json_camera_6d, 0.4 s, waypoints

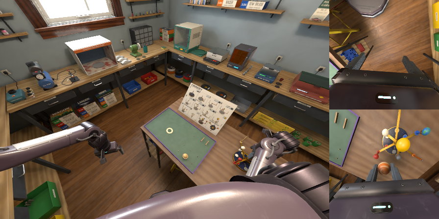R 505 272 619, -1 67 74, 99 10 -8, 36. L -331 289 700, 0 67 75, -97 19 -17, 110. Base. Camera 855, 0 -67 -75
{"right": {"position": [0.505, 0.272, 0.619], "rotation": [0.130, -0.737, 0.664, 0.991, 0.104, -0.078], "gripper": 0.036}, "left": {"position": [-0.331, 0.289, 0.700], "rotation": [0.259, 0.721, -0.642, -0.966, 0.193, -0.173], "gripper": 0.110}, "base": [0.000, 0.000, 0.000]}

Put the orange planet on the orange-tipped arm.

{"right": {"position": [0.618, 0.298, 0.601], "rotation": [0.419, -0.675, 0.607, 0.908, 0.318, -0.273], "gripper": 0.000}, "left": {"position": [-0.331, 0.289, 0.700], "rotation": [0.259, 0.721, -0.642, -0.966, 0.193, -0.173], "gripper": 0.110}, "base": [0.000, 0.000, 0.000]}
